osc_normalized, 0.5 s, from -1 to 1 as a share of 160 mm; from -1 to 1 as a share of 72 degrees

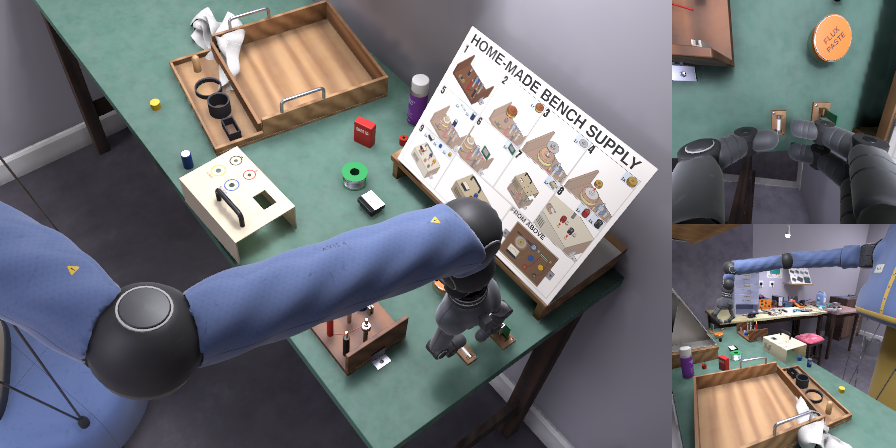R 952 -484 57, 17 5 -98, 91 37 18, 12, tips 0 -18 158, 15 16 160, -15 16 160. Base. Camera 608 -993 1159, 13 58 -80, 98 -22 0

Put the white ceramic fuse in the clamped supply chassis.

[0.016, -0.012, -0.090, 0.007, 0.012, -0.017, 0.85, 0.000, 0.000, 0.000, 0.000, 0.000, 0.000, 0.000, 0.000, 0.000, 0.000, 0.000, 0.000]
